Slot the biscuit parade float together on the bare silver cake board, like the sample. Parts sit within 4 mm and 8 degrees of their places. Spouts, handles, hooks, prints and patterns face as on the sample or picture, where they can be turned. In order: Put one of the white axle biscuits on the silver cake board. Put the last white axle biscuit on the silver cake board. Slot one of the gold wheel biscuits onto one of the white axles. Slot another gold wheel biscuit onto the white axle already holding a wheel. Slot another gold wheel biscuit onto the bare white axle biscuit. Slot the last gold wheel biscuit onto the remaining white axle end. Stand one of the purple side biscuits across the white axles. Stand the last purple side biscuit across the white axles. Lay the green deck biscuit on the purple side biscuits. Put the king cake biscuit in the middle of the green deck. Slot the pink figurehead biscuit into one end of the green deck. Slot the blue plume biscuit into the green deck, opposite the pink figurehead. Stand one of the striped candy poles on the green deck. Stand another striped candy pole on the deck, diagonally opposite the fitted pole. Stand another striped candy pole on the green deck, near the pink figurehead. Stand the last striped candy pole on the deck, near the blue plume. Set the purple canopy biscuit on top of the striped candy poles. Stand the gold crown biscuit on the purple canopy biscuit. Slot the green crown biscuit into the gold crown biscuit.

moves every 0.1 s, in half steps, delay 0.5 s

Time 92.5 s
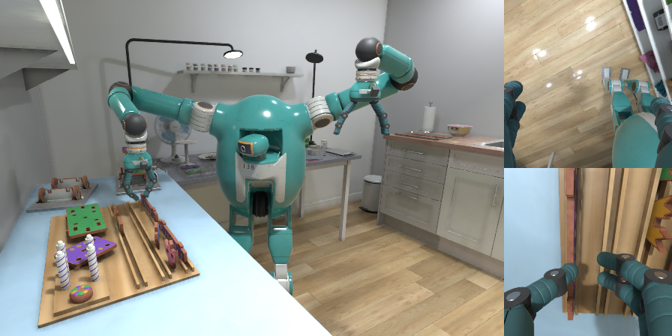C515 R411586484499600500418499442019t500481645i512517647m488517647e375504545 L588530479500600500400500503126t500575645i512426647m488426647e641489529

R497516503
R494530503
R497536503
R500532500
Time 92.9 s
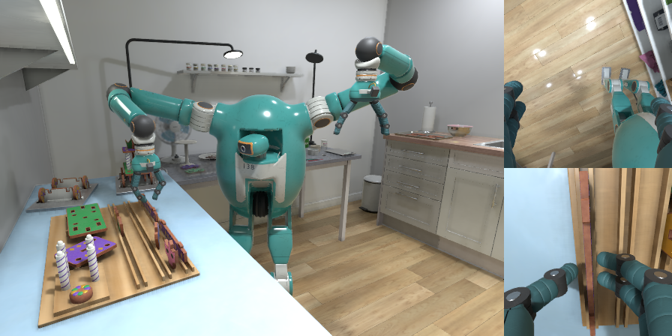C515 R417587483500600500414500449019t500481645i512517647m488517647e376506541 L588530479500600500400500503126t500575645i512426647m488426647e641489529

R500520500
hold
hold
Rt500504500i500495500m500495500
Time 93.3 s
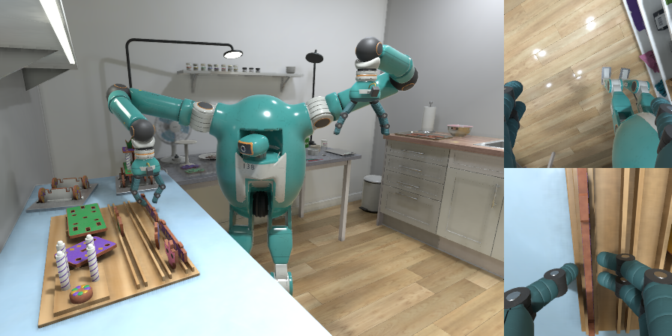C515 R416591483500600500414500449019t500481645i512517647m488517647e376506541 L588530479500600500400500503126t500575645i512426647m488426647e641489529

Rt500505500
Rt500505500i500494500m500494500
Rt500505500i500494500m500494500
Rt500505500i500494500m500494500
Rt500505500i500494500m500494500
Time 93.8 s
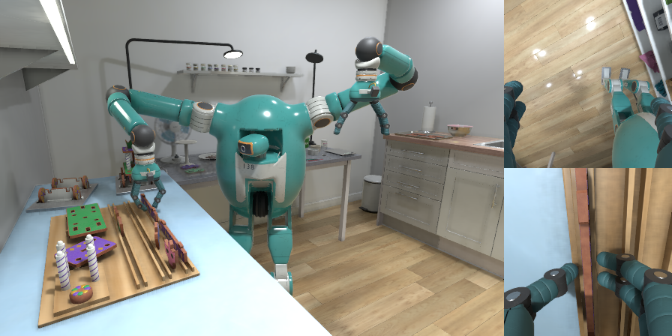C515 R416594483500600500414500449019t500481645i512517647m488517647e375508539 L588530479500600500400500503126t500575645i512426647m488426647e641489529

Rt500502499i500498499m500498499
Rt500505498i500496498m500496498
Rt500508496i500494497m500494497
Rm500494497
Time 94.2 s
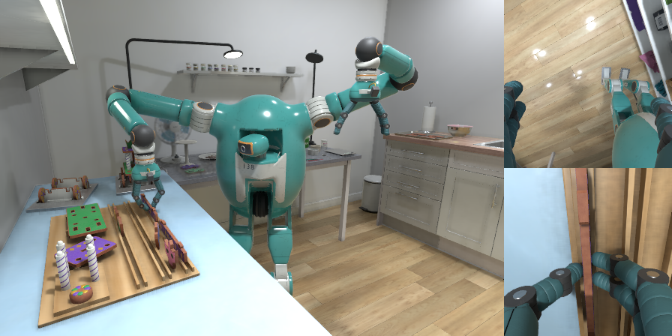C515 R416594483500600500414500449007t500487646i512511647m488511647e375508539 L588530479500600500400500503126t500575645i512426647m488426647e641489529

Rt500509496i500493497m500493497
hold
hold
R500480500
R494462503
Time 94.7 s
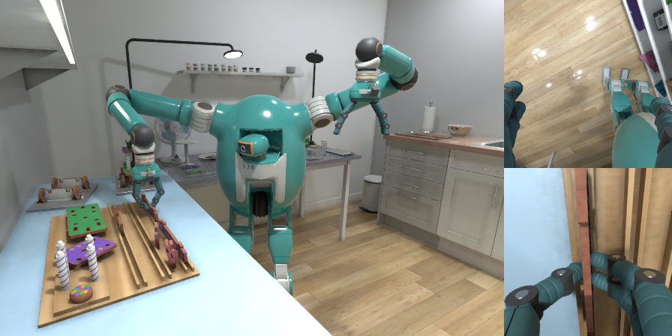C515 R416594483500600500414500449004t500488646i512509647m488509647e375508539 L588530479500600500400500503126t500575645i512426647m488426647e641489529

R469458513500504500500
R440464524500506500500
R418474531500506500500
R407482537501506501500
R403484538500506503500
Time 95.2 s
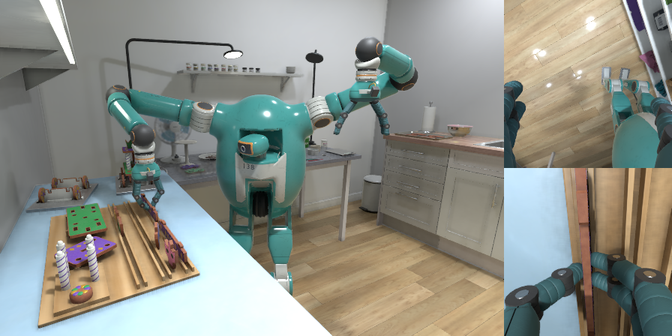C515 R416593483501600500414500449003t500488645i512509647m488509647e375507540 L588530479500600500400500503126t500575645i512426647m488426647e641489529

R401484537500506503500
R404486537500508500500e511490553
R403486538500508500500e511494548
R403484538500506503500e510494539
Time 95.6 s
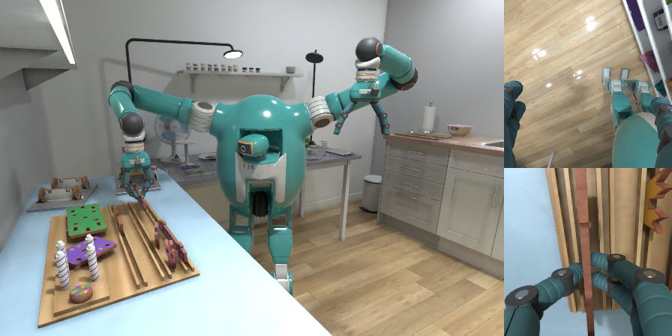C515 R404585488501600499412500452003t500488645i512509647m488509647e376502553 L588530479500600500400500503126t500575645i512426647m488426647e641489529

R403484538500506503500
R404484537500508500500
R404486537501508501500
R403486538500506503500
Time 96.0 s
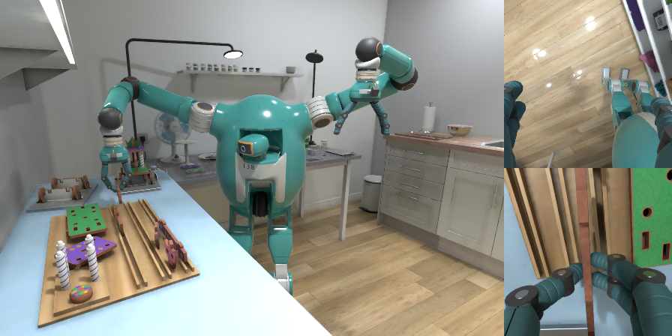C515 R383582496500600499410500457003t500488645i512509647m488509647e378498566 L588530479500600500400500503126t500575645i512426647m488426647e641489529

R403486538500506503500
R401488537500508503500
R404494537500508500500
R404500537500506500500
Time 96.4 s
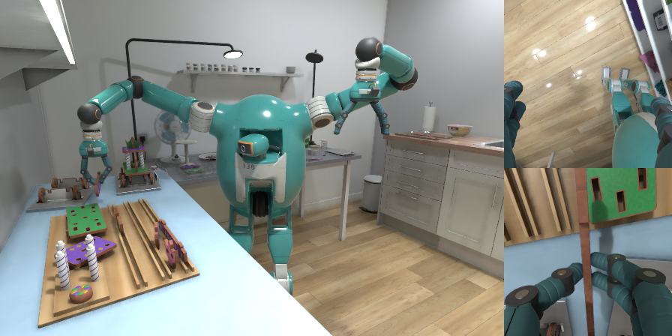C515 R361578504500600499408499461003t500489645i512509647m488509647e380497573 L588530479500600500400500503126t500575645i512426647m488426647e641489529

R404504537500506503500
R408508535500508503500
R417510532
R439514523500504503500
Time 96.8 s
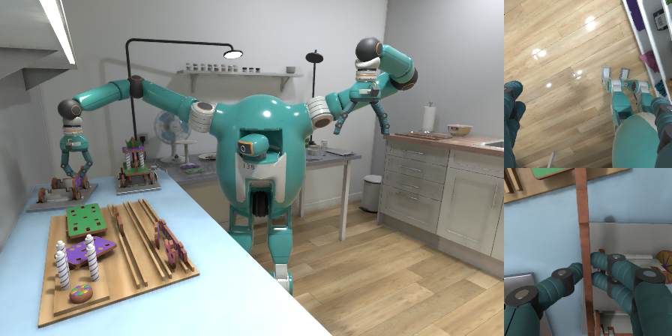C515 R340575513498600499406498466003t500489645i512509647m488509647e380497573 L588530479500600500400500503126t500575645i512426647m488426647e641489529

R462516514
R482510508
hold
R500500500
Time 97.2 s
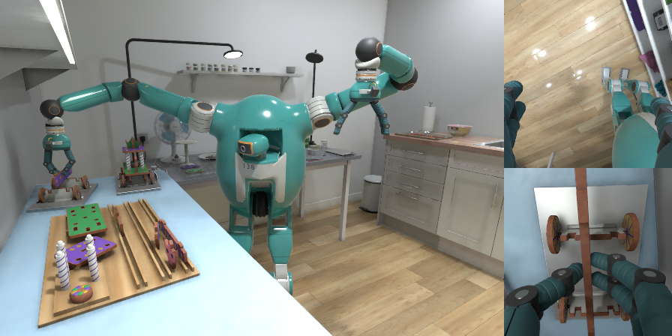C515 R319576521498600499404498472003t500489645i512509647m488509647e377500566 L588530479500600500400500503126t500575645i512426647m488426647e641489529

hold
hold
R501506501
R501510501503500500500
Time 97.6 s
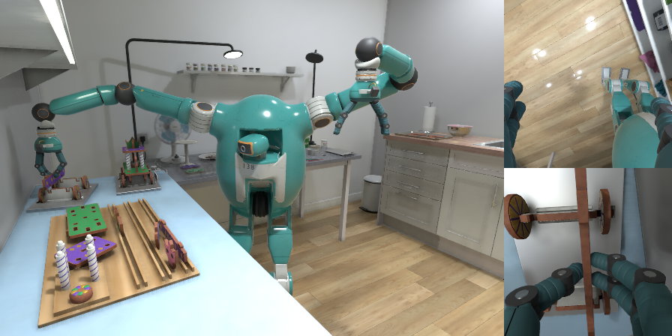C515 R309579524498600499404497473003t500489645i512509647m488509647e375504559 L588530479500600500400500503126t500575645i512426647m488426647e641489529

R501512501
R500512500
R500512500
R500514500
R500518500
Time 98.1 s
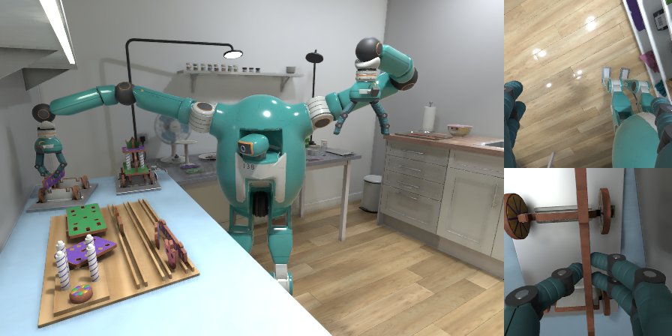C515 R309580525497600499404497473003t500489645i512509647m488509647e375504559 L588530479500600500400500503126t500575645i512426647m488426647e641489529

R500520500
R500518500
R503514500
R500508500
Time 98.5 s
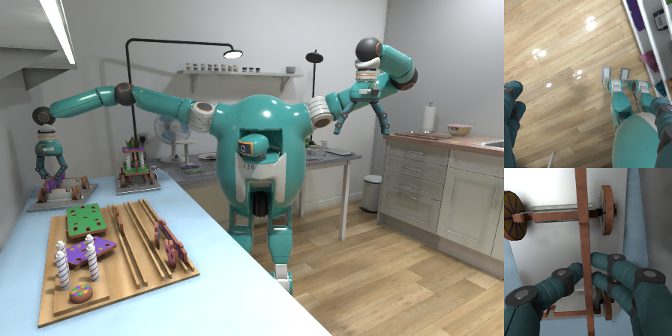C515 R309583525497600500404497473003t500489645i512509647m488509647e375504558 L588530479500600500400500503126t500575645i512426647m488426647e641489529

R500502500500502500500
hold
hold
R500500500t500506498i500495498m500495498
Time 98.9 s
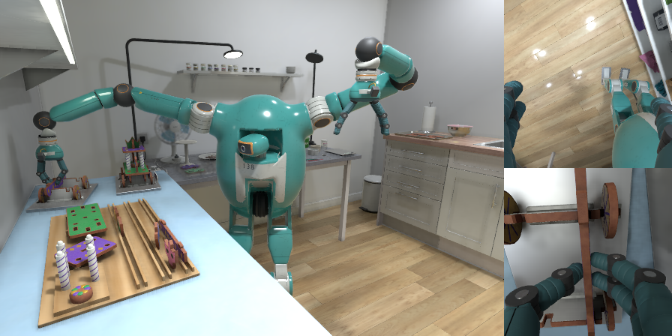C515 R309587525497600500404497473003t500489645i512509647m488509647e375505556 L588530479500600500400500503126t500575645i512426647m488426647e641489529

Rt500502499i500498499m500498499
Rt500499500i500501500m500501500
Rt500498500i500502500m500502500
Rt500497500i500503500m500503500
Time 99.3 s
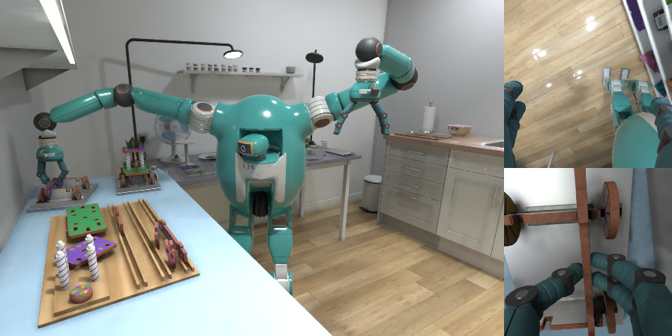C515 R310587525497600500403497474003t500489645i512509647m488509647e375505556 L588530479500600500400500503126t500575645i512426647m488426647e641489529

Rt500496500i500504500m500504500
Rt500494500i500507500m500507500
Rt500496500m500505500
Rt500498500i500504500
hold
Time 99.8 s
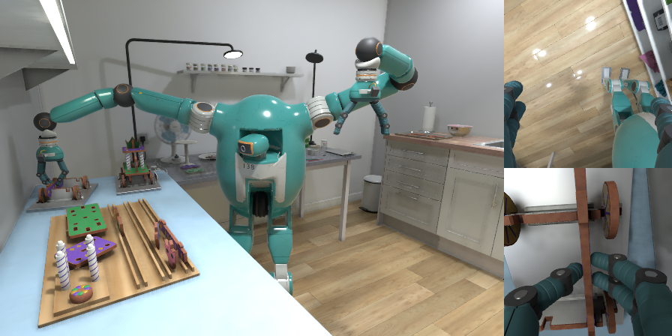C515 R309587525497600500403497474006t500487646i512510647m488511647e375505556 L588530479500600500400500503126t500575645i512426647m488426647e641489529

hold
hold
R500480500
R503460497500498500500
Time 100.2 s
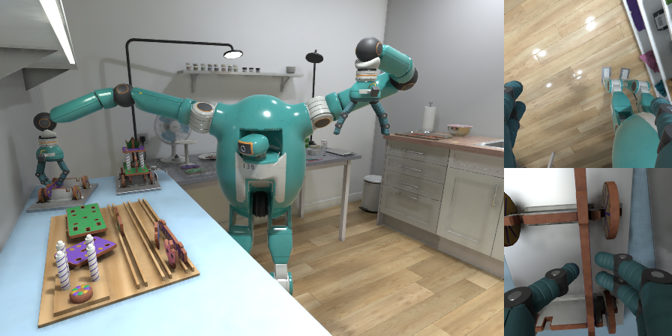C515 R310587525497600500403497474017t500482646i512516647m488516647e375505556 L588530479500600500400500503126t500575645i512426647m488426647e641489529

R515452489500488500500
R533458479499478499500
R545474468497470497500e507492536
R552490464497464497500e506496529
R552498461499462499500
